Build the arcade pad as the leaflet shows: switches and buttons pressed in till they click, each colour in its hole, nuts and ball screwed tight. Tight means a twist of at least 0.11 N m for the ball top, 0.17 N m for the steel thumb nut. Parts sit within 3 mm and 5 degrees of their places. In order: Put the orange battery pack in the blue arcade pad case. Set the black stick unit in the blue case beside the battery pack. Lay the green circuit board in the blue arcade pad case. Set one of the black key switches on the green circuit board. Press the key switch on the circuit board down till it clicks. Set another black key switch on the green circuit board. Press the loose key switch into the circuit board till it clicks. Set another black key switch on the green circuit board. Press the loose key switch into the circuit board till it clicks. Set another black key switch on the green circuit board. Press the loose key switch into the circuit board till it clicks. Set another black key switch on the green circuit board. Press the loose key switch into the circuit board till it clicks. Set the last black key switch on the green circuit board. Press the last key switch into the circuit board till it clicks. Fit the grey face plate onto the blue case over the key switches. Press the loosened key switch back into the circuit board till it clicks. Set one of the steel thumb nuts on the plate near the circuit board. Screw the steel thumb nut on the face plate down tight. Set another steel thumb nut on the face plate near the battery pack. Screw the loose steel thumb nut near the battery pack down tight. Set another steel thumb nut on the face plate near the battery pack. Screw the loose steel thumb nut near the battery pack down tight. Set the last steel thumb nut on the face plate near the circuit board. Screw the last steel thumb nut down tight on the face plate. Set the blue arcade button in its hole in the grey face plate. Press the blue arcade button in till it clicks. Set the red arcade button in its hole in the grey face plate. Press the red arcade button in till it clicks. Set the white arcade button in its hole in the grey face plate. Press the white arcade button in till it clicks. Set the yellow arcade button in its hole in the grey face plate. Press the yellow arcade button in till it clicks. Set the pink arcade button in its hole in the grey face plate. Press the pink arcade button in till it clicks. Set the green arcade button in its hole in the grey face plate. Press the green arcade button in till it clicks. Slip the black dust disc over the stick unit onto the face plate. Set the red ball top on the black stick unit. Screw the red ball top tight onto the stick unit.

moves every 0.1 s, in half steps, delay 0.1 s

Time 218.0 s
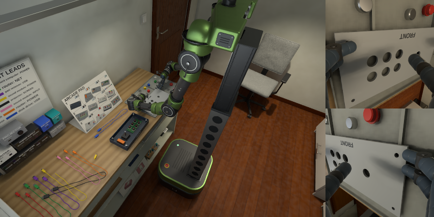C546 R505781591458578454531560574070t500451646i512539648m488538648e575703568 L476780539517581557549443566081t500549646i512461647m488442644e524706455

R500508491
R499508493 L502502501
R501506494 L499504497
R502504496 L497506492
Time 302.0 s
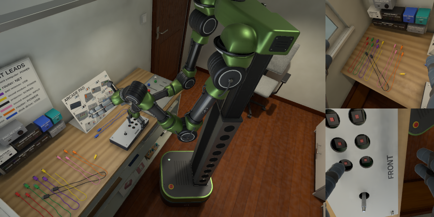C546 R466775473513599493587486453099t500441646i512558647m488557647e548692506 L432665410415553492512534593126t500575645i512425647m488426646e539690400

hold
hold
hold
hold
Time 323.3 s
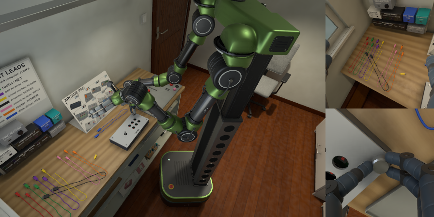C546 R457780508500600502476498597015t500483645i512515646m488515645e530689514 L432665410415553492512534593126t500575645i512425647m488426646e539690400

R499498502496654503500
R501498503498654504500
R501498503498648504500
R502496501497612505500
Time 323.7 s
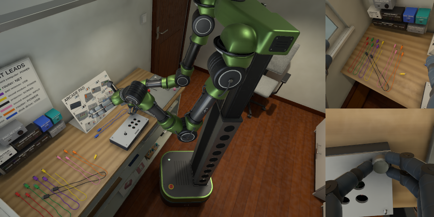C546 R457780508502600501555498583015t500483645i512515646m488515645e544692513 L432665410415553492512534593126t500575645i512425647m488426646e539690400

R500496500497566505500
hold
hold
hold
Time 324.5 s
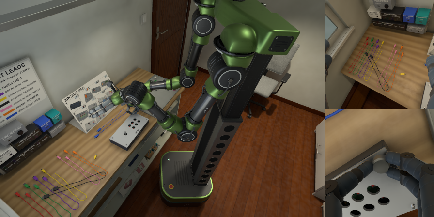C546 R456780508500600500581500558016t500483645i512516646m488516645e552693512 L432665410415553492512534593126t500575645i512425647m488426646e539690400

R504496502500390500500t500498500i500502500m500502500
R503498499500360500500t500498500i500503500m500504500
R503498499498346499500i500503500
R501498498498342499500t500499500m500501500
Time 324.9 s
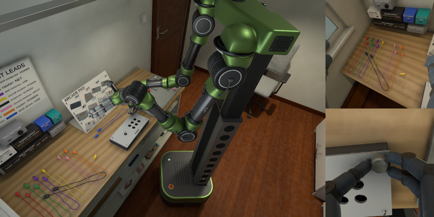C546 R457780508500600502536499593022t500479645i512518646m488518645e545692513 L432665410415553492512534593126t500575645i512425647m488426646e539690400

R501496498498340499500
R501496498499340497500
R503496499499340497500
R503496499500340496500
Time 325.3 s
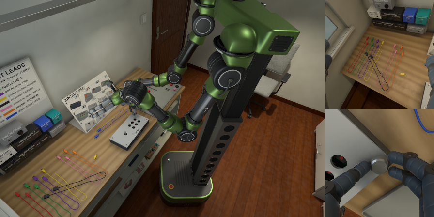C546 R457780508498600501452498588024t500478645i512520646m488519645e530689515 L432665410415553492512534593126t500575645i512425647m488426646e539690400

R504496500500340496500
R503496499502340496500
R503496499502340496500
R503496499502340496500i500501500m500501500
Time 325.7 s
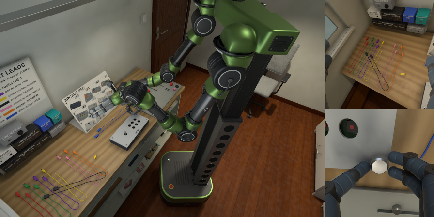C546 R457780508498600500402498520024t500478645i512520646m488519645e518684512 L432665410415553492512534593126t500575645i512425647m488426646e539690400

R504496500504340497500m500501501
R503496499503340499500
R504498502503340499500
R502498501503340499500t500499500i500501500m500501500
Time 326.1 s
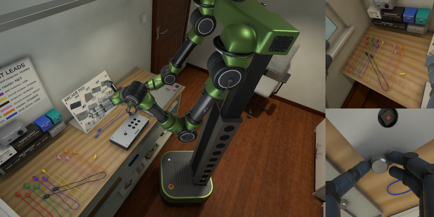C546 R457779508499600499421499438025t500478645i512521646m488520646e520685507 L432665410415553492512534593126t500575645i512425647m488426646e539690400

R502498501503340499500
R502498501502340501500m500502500
R502498501502340501500t500499500i500501500
R502498501501340503500
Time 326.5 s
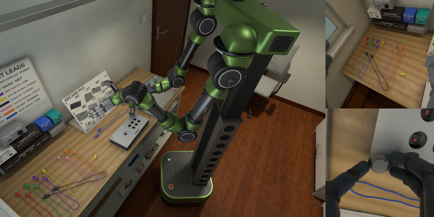C546 R457780508501600499496499400027t500477645i512521646m488521646e532689506 L432665410415553492512534593126t500575645i512425647m488426646e539690400

R502496501501342503500
R502496501500350504500
R500498500500358504500
R500498500499372506500
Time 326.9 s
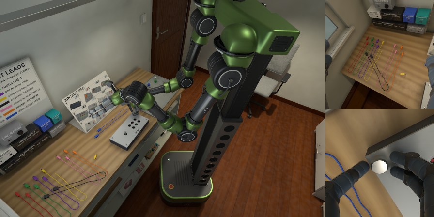C546 R457779508502600499565498424028t500477645i512522646m488522646e547692509 L432665410415553492512534593126t500575645i512425647m488426646e539690400

R498500499499384506500
R497498501499410506500m500501500
R497498501500444504500
hold
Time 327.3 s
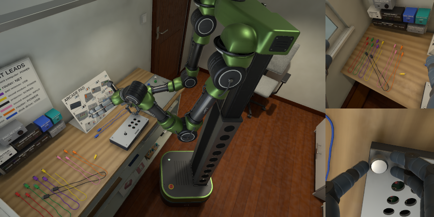C546 R457780508501600500599499484028t500477645i512522646m488522646e554693511 L432665410415553492512534593126t500575645i512425647m488426646e539690400

R500498500499490502500
hold
hold
hold
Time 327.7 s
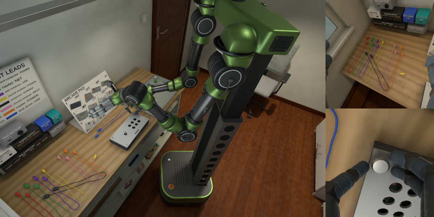C546 R456780508500600500600500491028t500477645i512522646m488522646e555693511 L432665410415553492512534593126t500575645i512425647m488426646e539690400

hold
R502498501500504500500t500504500i500496500m500496500
R502498501500506500500
R502498501500512500500t500504500
R502498501500518500500t500504500i500496500m500496500
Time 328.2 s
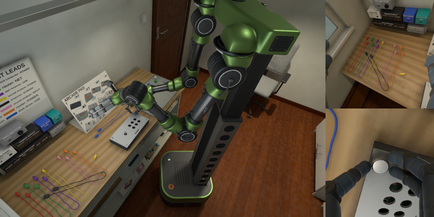C546 R456779508500600500599500489022t500480645i512519646m488519646e555693511 L432665410415553492512534593126t500575645i512425647m488426646e539690400

R503500499500532500500
R503500499500548500500t500501499i500501500m500501500
R503500499500576500500t500507498i500497499m500497499
R502500501500602500500t500512495i500492497m500493497
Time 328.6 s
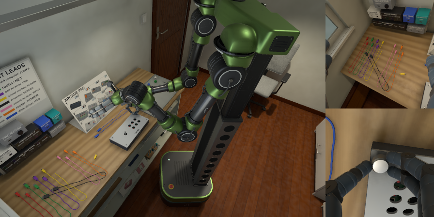C546 R456780508500600500596500471020t500481645i512518646m488518646e554693511 L432665410415553492512534593126t500575645i512425647m488426646e539690400

R502498501502624501500m500493498
R504498502502640501500t500513495m500494498
R504498502502648501500t500514495i500491497m500494498
R504498502502652501500t500514494m500493498
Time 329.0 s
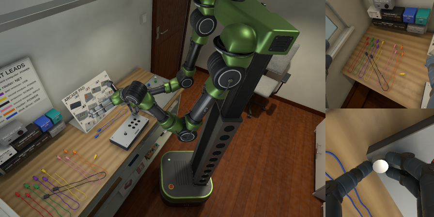C546 R456780508500600499558499419016t500482645i512516646m488515645e548692509 L432665410415553492512534593126t500575645i512425647m488426646e539690400

R504498500503654499500
R503498499503654499500
R504498497501654498500
R504496497501652498500
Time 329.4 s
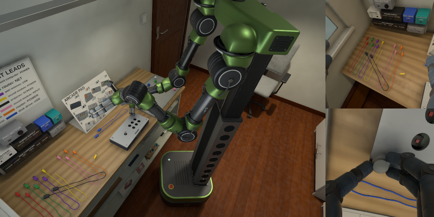C546 R457780509498600499479499402015t500483644i512516646m488515645e534690507 L432665410415553492512534593126t500575645i512425647m488426646e539690400

R504496497499652497500
R504496497497652496500
R502496496497654496500
R502496496497654496500
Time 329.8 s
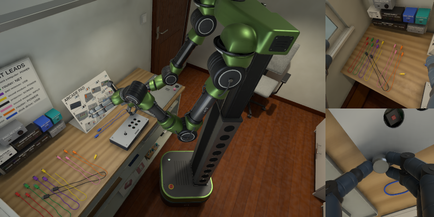C546 R457780509498600500414499449015t500483644i512516646m488515645e521685507 L432665410415553492512534593126t500575645i512425647m488426646e539690400

R500496496496654498500
R499498497496654498500
R499498497496654498500
R499498497497654501500
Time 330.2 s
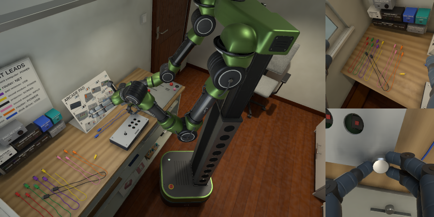C546 R457780508499600501404499529015t500483644i512516646m488515645e517684511 L432665410415553492512534593126t500575645i512425647m488426646e539690400

R499498497497654501500
R498498499497654501500
R498498499496654503500
R498498499496654503500
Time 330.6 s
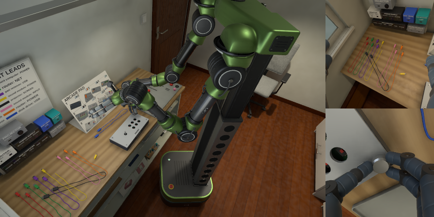C546 R457780508500600502456498590015t500483644i512516646m488515645e526687514 L432665410415553492512534593126t500575645i512425647m488426646e539690400

R497498501496654503500
R497498501496654503500
R499498502498654504500
R499498502499650506500
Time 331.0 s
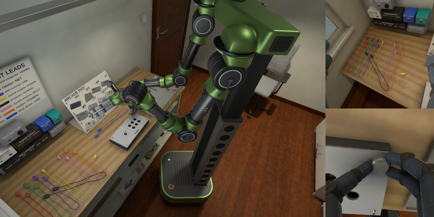C546 R457780508502600501537498593015t500483644i512516646m488515645e540691514 L432665410415553492512534593126t500575645i512425647m488426646e539690400

R499496502499612506500
R500496500497566505500
R500496500497528505500
hold
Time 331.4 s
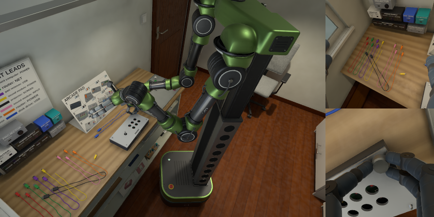C546 R457780508501600500581499558015t500483644i512516646m488515645e551693512 L432665410415553492512534593126t500575645i512425647m488426646e539690400

hold
hold
R502496501502488501500t500510496i500492497
R502496501500468500500t500504499i500497499m500498499
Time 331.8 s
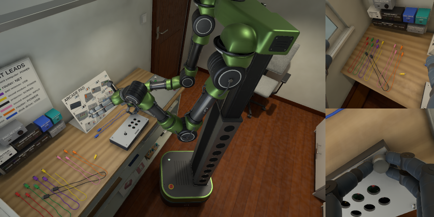C546 R456780508500600500583500556015t500483644i512516646m488515645e552693512 L432665410415553492512534593126t500575645i512425647m488426646e539690400

R502496501500428500500t500499500i500501500m500501500
R502496501500390500500t500498500i500502500m500502500
R502498501500360500500t500497500i500503500m500503500
R502498501498346499500m500503500
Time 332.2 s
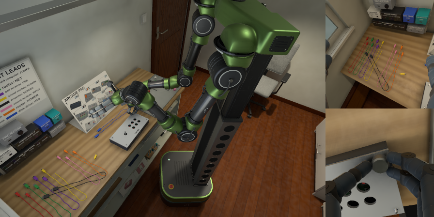C546 R457780508500600501555499584020t500480645i512518646m488516645e548692512 L432665410415553492512534593126t500575645i512425647m488426646e539690400

R503498499498342499500i500502500
R503496499496340498500
R503496499499340497500
R503496499499340497500
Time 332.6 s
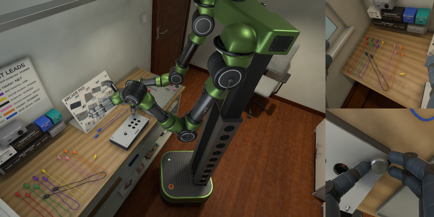C546 R457780508499600501473499596024t500478645i512520646m488519646e533690514 L432665410415553492512534593126t500575645i512425647m488426646e539690400

R504496497500340496500
R503496499500340496500t500501499
R503496499502340496500
R504496500502340496500
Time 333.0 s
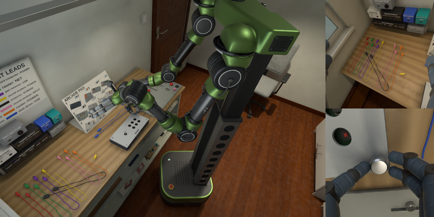C546 R456780508498600500409498541024t500478644i512520646m488519646e520685513 L432665410415553492512534593126t500575645i512425647m488426646e539690400

R504496500502340496500
R504496500502340496500
R503496499503340499500t500501500
R503498499503340499500
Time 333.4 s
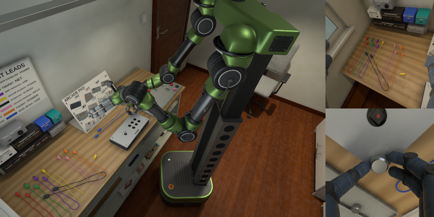C546 R457780508499600499410499457024t500479644i512520646m488519646e517684508 L432665410415553492512534593126t500575645i512425647m488426646e539690400

R502498501503340499500
R502498501503340499500
R502498501502340501500
R502498501502340501500
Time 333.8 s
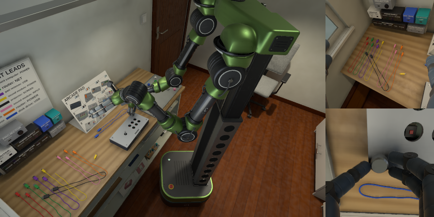C546 R456780508500600499475499403024t500479644i512520646m488519646e528688506 L432665410415553492512534593126t500575645i512425647m488426646e539690400

R502498501501340503500
R503498499501342503500
R502498501501350503500
R503498499500358504500i500501500m500501500
